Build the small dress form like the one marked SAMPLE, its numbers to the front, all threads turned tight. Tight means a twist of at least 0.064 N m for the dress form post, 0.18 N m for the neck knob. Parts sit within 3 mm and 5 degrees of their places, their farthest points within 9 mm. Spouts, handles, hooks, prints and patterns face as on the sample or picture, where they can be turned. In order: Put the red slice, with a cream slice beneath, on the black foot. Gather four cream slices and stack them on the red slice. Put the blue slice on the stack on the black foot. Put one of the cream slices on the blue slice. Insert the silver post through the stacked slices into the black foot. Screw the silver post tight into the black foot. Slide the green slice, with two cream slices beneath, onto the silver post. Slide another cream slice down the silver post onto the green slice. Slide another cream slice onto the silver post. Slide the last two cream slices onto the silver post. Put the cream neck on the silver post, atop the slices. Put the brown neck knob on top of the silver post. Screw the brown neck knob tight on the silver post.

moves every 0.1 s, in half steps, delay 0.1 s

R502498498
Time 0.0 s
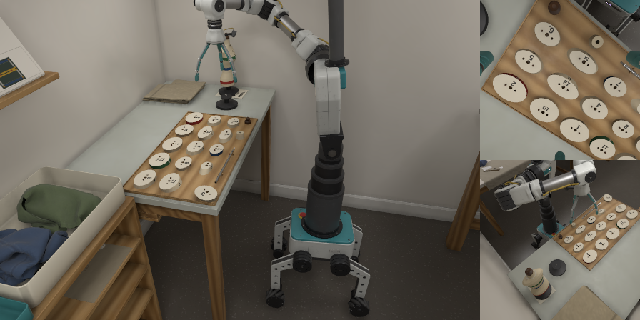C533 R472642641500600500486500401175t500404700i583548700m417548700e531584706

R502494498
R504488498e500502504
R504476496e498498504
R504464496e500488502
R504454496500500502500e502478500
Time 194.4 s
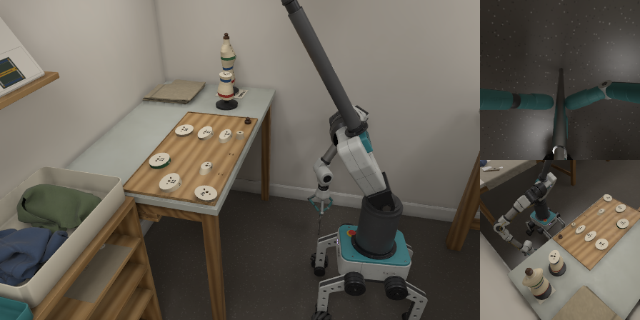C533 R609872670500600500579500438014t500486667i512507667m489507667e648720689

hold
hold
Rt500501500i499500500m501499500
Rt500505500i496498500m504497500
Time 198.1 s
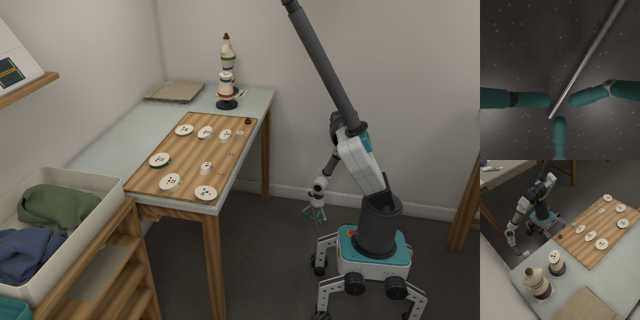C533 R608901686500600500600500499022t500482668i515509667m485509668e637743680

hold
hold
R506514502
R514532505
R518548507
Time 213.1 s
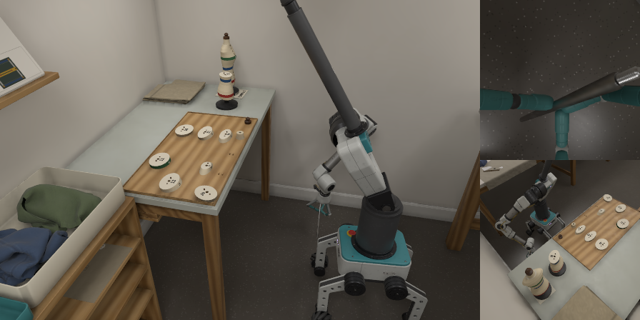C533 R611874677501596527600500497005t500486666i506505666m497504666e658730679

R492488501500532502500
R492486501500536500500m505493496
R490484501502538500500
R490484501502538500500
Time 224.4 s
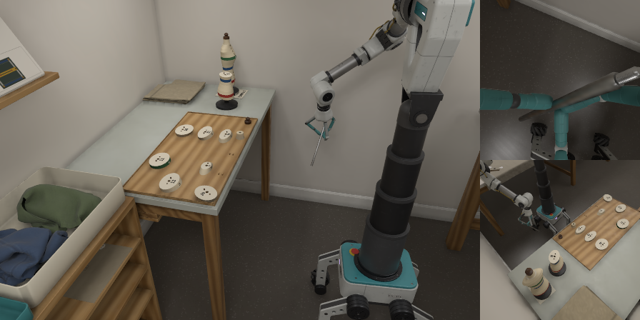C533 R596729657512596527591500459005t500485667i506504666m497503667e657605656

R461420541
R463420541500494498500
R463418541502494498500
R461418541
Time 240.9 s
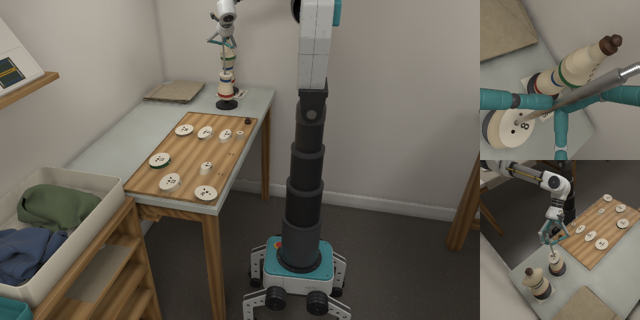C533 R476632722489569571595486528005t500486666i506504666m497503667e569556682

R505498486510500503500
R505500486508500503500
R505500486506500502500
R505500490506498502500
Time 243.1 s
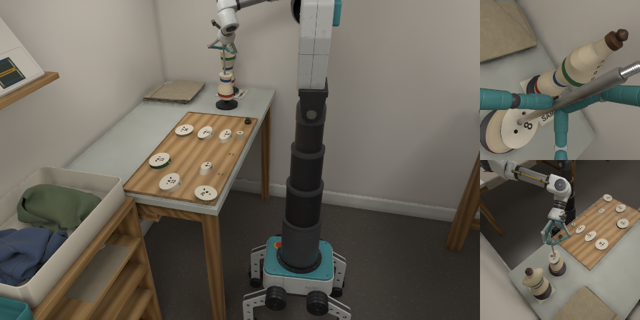C533 R477638720488564576595486528005t500486666i506504666m497503667e567558682

hold
hold
hold
R502504496
R502512496
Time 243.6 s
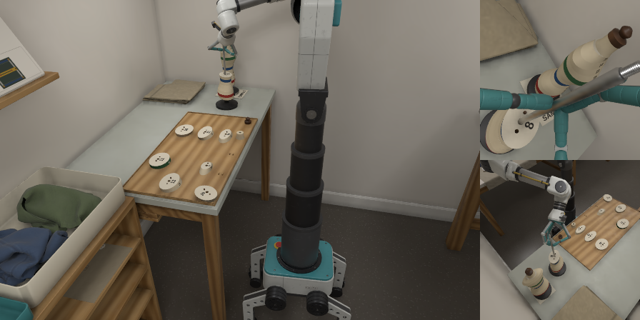C533 R477639720488564576595486528005t500486666i506504666m497503667e567559682

R502518498
R502516498
R502510498
hold
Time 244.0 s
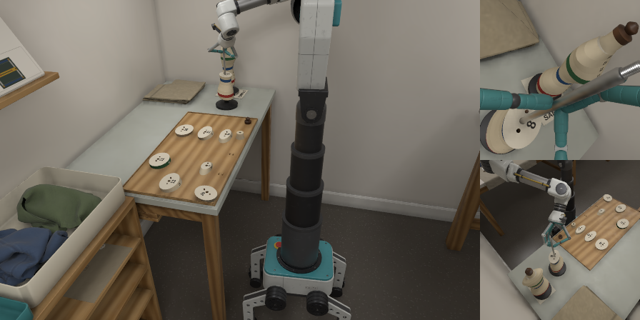C533 R477642720487564575595486528005t500486666i506504666m497503667e566560682

hold
hold
R502504496
R502510496
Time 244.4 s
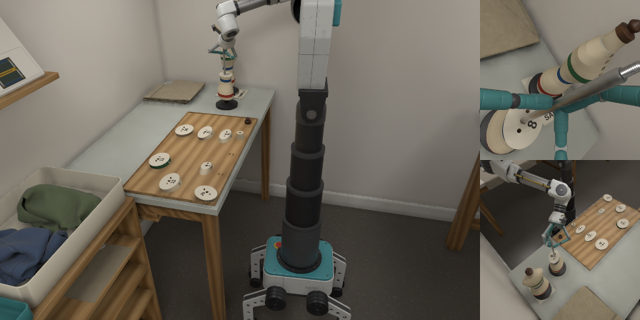C533 R477643720487564575595486528005t500486666i506504666m497503667e566560682

R502516496
R502518498
hold
R502506496
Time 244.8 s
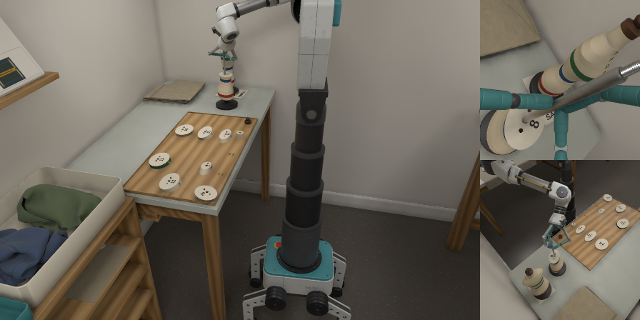C533 R477646720488564576595485528005t500486666i506504666m497503667e565561682

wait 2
R502496496
hold
R502500496m506494495
R502506496
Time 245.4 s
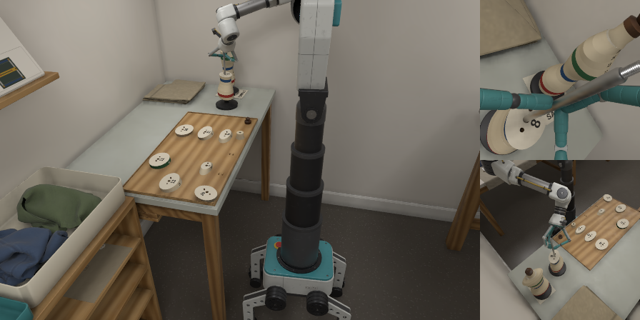C533 R477647720488564576595486528005t500486666i506504666m497503667e565561682

R502512496
R502516498
R502514498
hold
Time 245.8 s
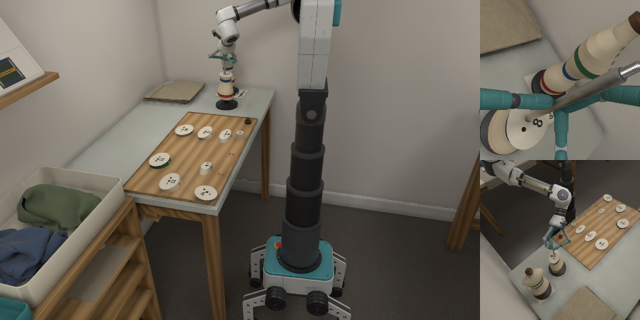C533 R477650720487564575595486528005t500486666i506504666m497503667e564563682

hold
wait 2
R502504496
R502512496
R502518496
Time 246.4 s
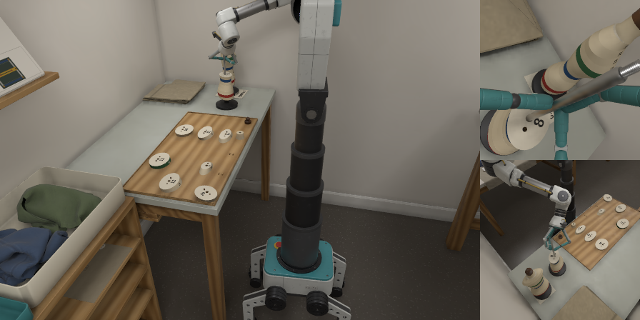C533 R477650720487564576595486528005t500486666i506504666m497503667e564563682

R502518498
hold
hold
hold
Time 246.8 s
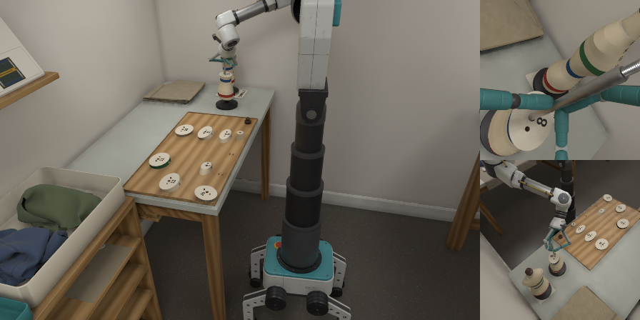C533 R477653720487564576595486528005t500486666i506505666m497504666e563564682

hold
R502498496
R502494496
R500490496504500496500
R498490496505500492500
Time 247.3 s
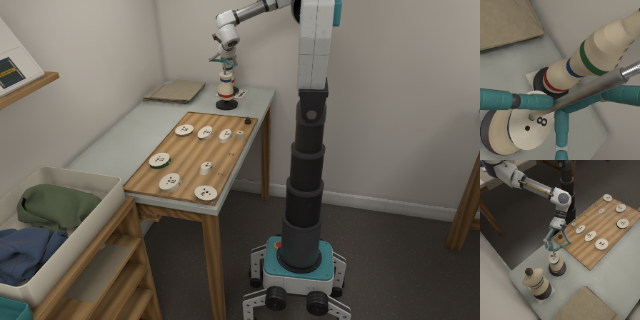C533 R477653719488564576595485528005t500486666i506505666m497504667e563564682

hold
R500494496
R502500496
R504504496
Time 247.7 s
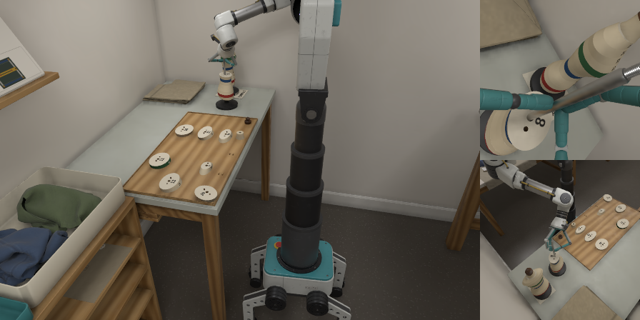C533 R476653719490563577594482528005t500486666i506505666m497504667e562566682

R504504496500500498500
hold
hold
hold
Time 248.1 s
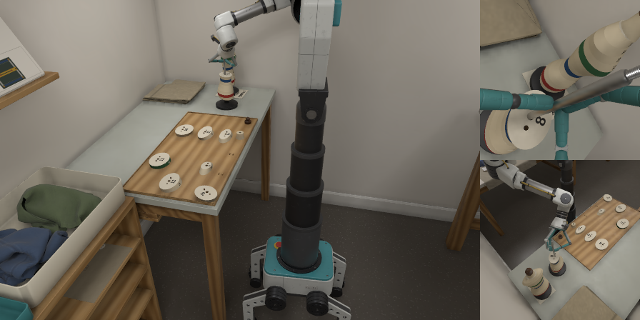C533 R477653719490563577594481528005t500486666i506505666m497504667e562566682

R500496498
R502492498500500502500
R504490498497500508500
R508490499493500514500
R508492497
R506496498497500508500
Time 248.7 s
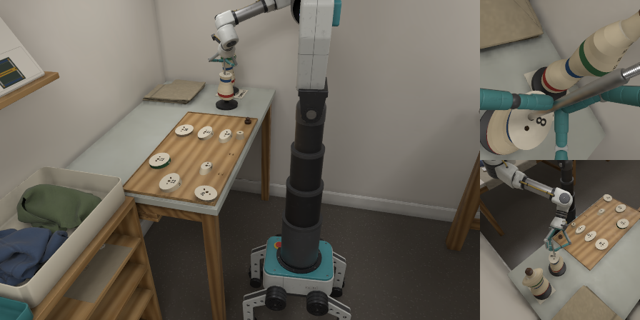C533 R477653719487564575595486528005t500486666i506505666m497504667e564563682

R502502496
R500506498
hold
hold
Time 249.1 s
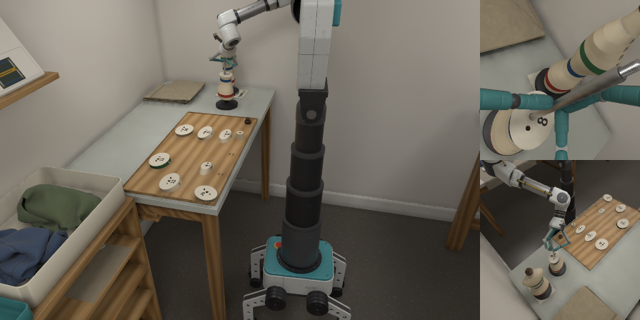C533 R477654719486565575595488528005t500486666i506505666m497504667e564563682

hold
Rt500505498m506493494
hold
hold
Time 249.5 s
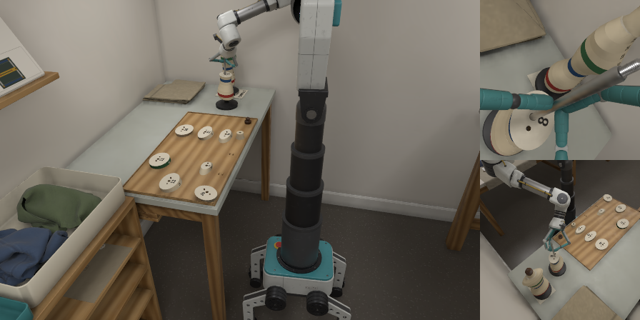C533 R477654719486565575595488528005t500486666i506505666m497504667e564563682

R502504496
R502510496500500498500
R502516496502500496500
R500518496502500496500
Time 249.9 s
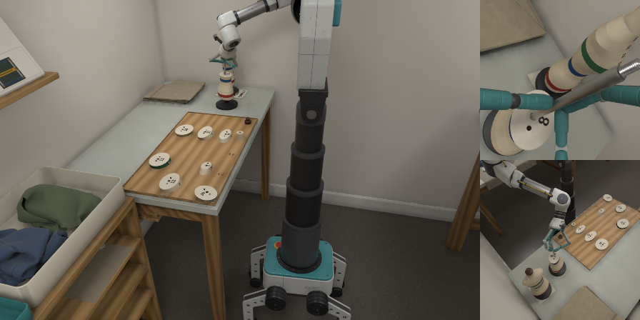C533 R477655719486565575595488528005t500486666i506505666m497504667e563564682

hold
hold
hold
hold
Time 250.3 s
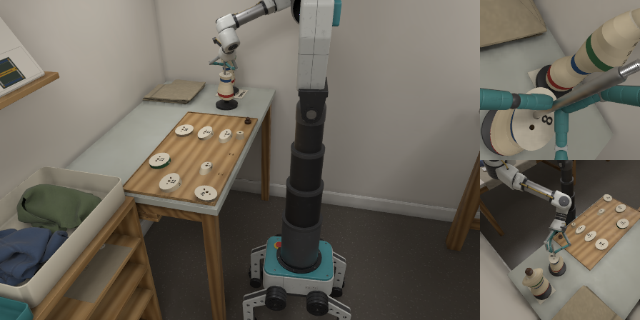C533 R477657719487565575595486528005t500486666i506504666m497504667e562566682

R502502496
R502506498
R502506498
hold
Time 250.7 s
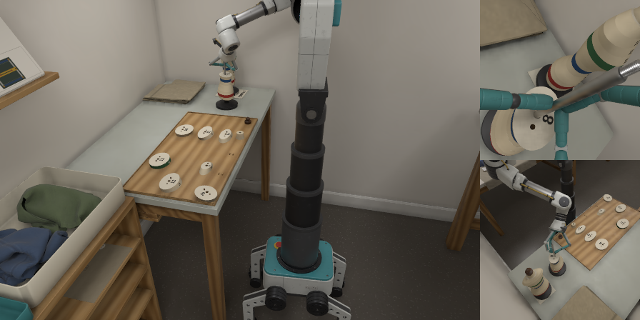C533 R477659719487565575595486528005t500486666i506504666m497504667e562566682

R502498496
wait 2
R502502496
R502506498
R502506498
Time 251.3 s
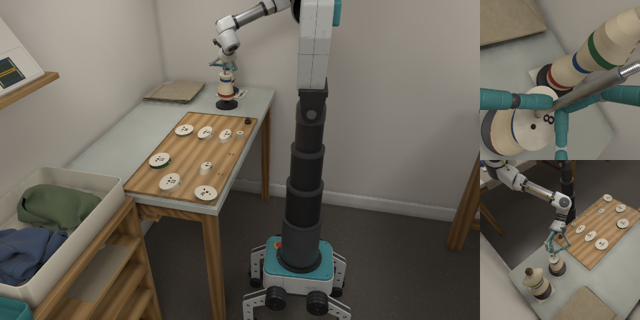C533 R477659719487565575595486528005t500486666i506504666m497504667e562567682

R500502496500500500500
hold
hold
R500498496t500504499i496497498m504494496
R500496496t500501500i498499500m501498499
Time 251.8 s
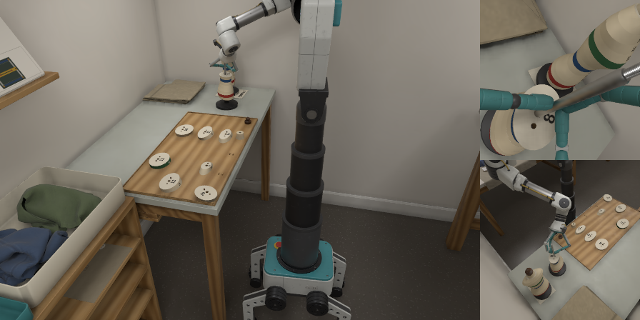C533 R477660719488565575595486528005t500486666i506505666m497504666e562567682

Rt500499500i501500500m499500500
Rt500499500i501500500m499501500
Rt500498500i502500500m498501500
Rt500497500i502501500
Rt500494500i507503500m494503500
Rt500494501i511505500m488505500
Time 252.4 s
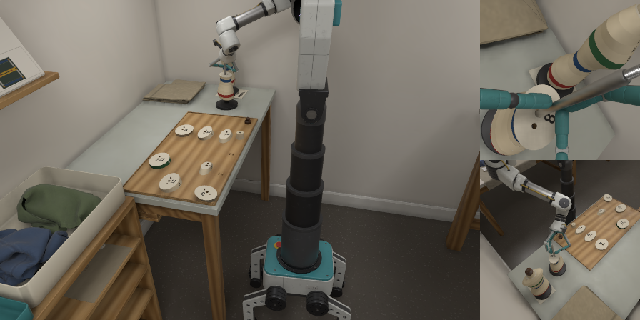C533 R477660719488565575595486528011t500483666i509507667m495506667e562567682

Rt500497501
R502496498t500500501i504501501
Rt500502501
hold
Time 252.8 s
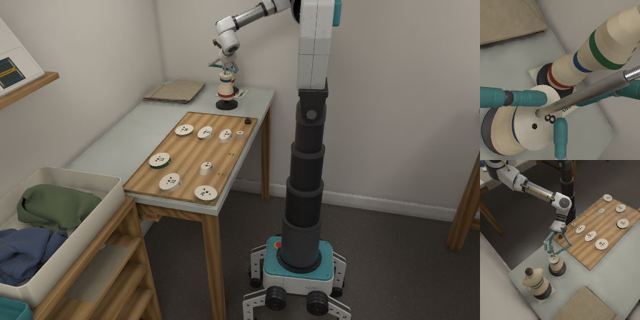C533 R477660719488565575595486528028t500479667i518510667m483510667e562567682

R502488498492502499500
R502480498484502497500
R502468498474504498500
R502462498466504496500
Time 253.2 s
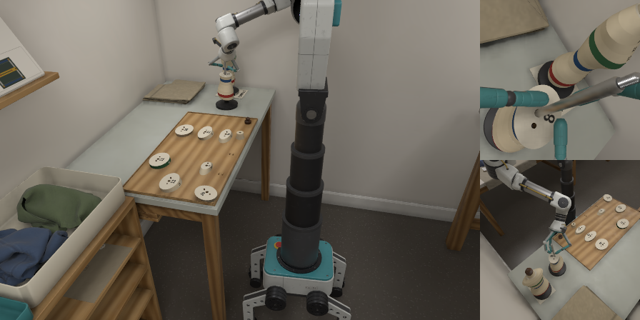C533 R477658719489570570595487528028t500480668i518510667m483510667e563565682

R500456498460504497500
R498454496458504497500
R498452498458504497500
R498452496458504495500
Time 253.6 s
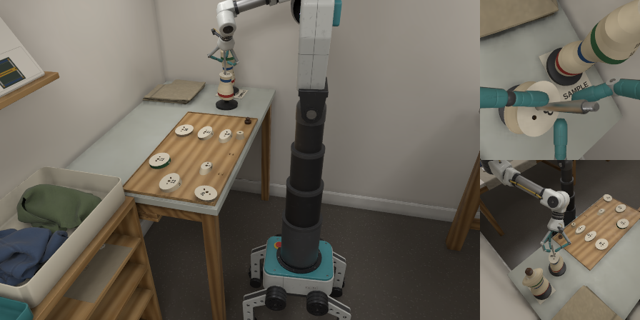C533 R477652718493584553596491528028t500480668i518510667m483510667e566560682

R500452498458502495500
R500454496458502495500
R498460496458502497500
R498468496458502497500
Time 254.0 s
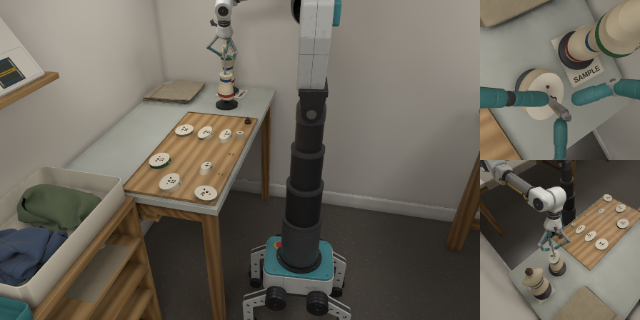C533 R477646716497595532596494528028t500480668i518510667m483510667e567558682

R498478496458502497500
R498486498460502497500
R500492496464500496500
R500496494470500498500
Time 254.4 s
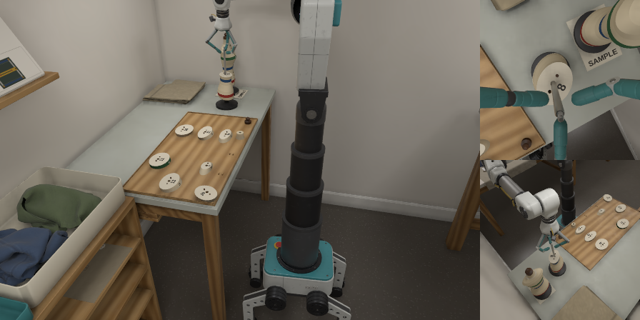C533 R476644715499600509596499528028t500480668i518510667m483510667e563561682

R502496494480500499500
hold
hold
hold
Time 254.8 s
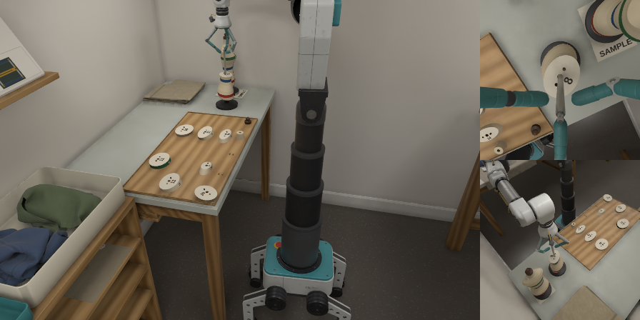C533 R476644714499600500596501528028t500480668i518510667m483510667e561563682

hold
R502498498500456498500
R500498498500412498500
R500498498500378498500
R500498498500364500500
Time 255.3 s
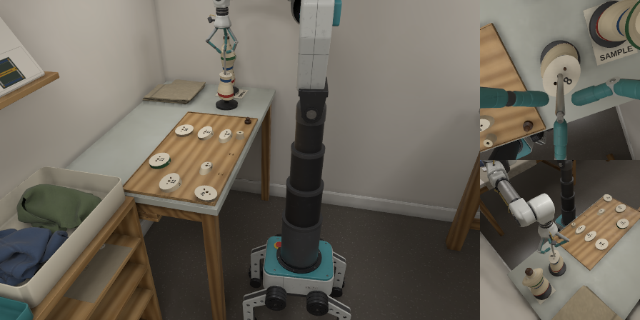C533 R476644714500600500585500553028t500480668i518510667m483510667e560563682

R502498498500360500500
R504498498500360500500
R504496498500360500500
R502496496500360500500
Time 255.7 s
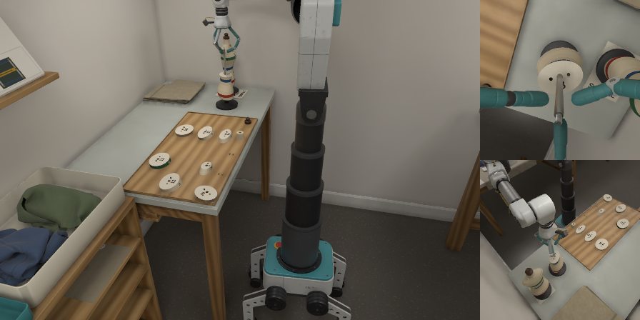C533 R476644714500600500523500597028t500480668i518510667m483510667e560564682

R502496496500358500500
R502496496500366500500
R502498496500402500500
hold
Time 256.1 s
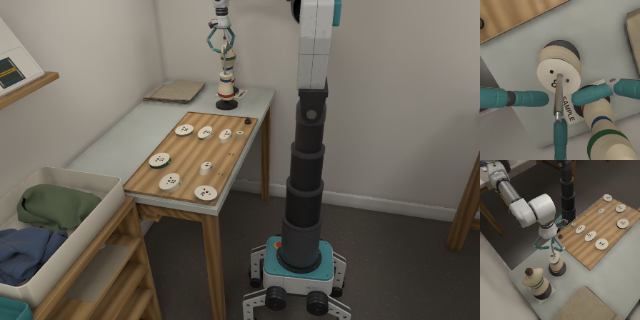C533 R476644714500600500456500590028t500480668i518510667m483510667e560564682

hold
R502496498t500503500i498499500m502498501
Rt500505500i496498500m504497501
Rt500505499i496498500
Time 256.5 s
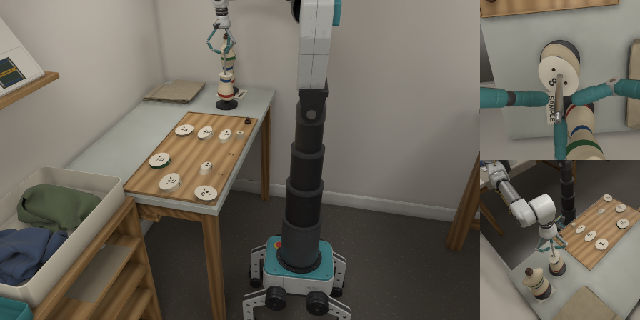C533 R476644714501600500436500577025t500482668i517510667m484509668e560564682

Rt500505500i496498500m505497500
Rt500505500i496498500m505497500
Rt500505500i496498500m505497499
Rt500502500i496498500m505497500
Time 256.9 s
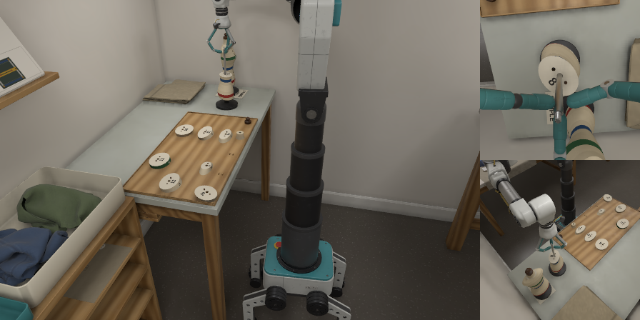C533 R476644714501600500436500577011t500488668i512507667m490506668e560564682

Rt500499500i496497500m501499500
Ri496497500
Ri496497500m499500499
Rt500509495i493496495m509495494
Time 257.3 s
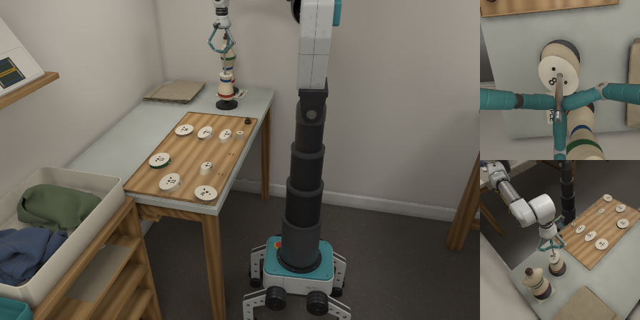C533 R476644714500600500436500577008t500487668i508504668m491505668e560564682

Rt500514491i488493491m516491490
R504496496500502502500t500516490i485492488m519490488
R502498496500514502500
R502498496500534500500m518489489
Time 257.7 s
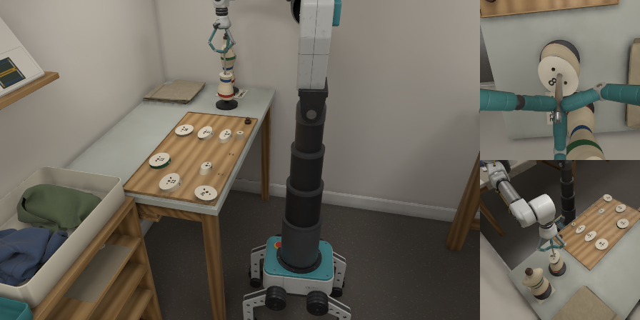C533 R476645714500600500438500578005t500490666i507504667m492505667e560563682

R502498496500570500500t500513492
R502498498500602500500i484491489
R502498496500624500500
R502498496500632500500t500514491i483491488m519488488
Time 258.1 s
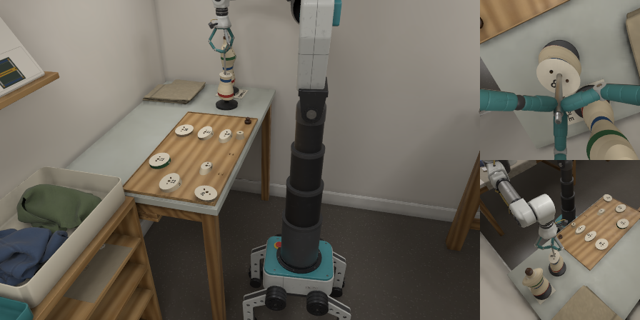C533 R476645714500600500481500598005t500490666i507504667m492505667e560564682

R502498496500636500500t500516489i481490485m521487485e496500500
R502498496500638500500t500518488i479489484m523485484
R502498496500638500500t500519487i478488482m524485482
R500498496500638502500m524485483
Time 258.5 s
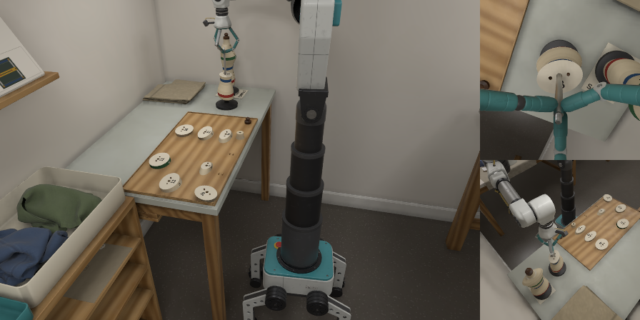C533 R477645714501600500555500584005t500491666i507504666m492505666e560563682

R500498496500638502500t500518488
R500498496500638502500
R500498496500638500500
R500498496500638500500
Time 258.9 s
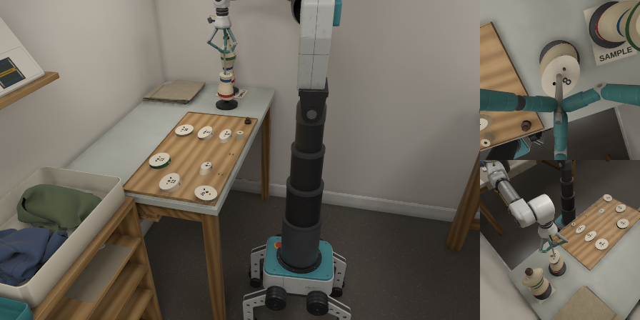C533 R477645714500600500598500522005t500491666i507504666m492505666e560563682

R498498496500638500500
R498498496502640500500
R498498496502640500500
R498498498502638500500i477488482m524484483
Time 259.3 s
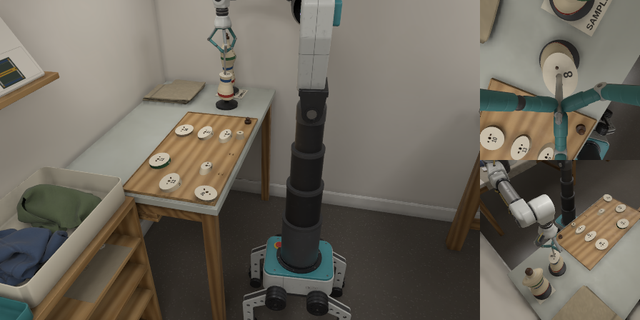C533 R477645714501600500584499446005t500491666i507504666m492505666e560564682

R498498498502638502500
R500498498502638502500
R500498498502638500500
R500498498500638500500
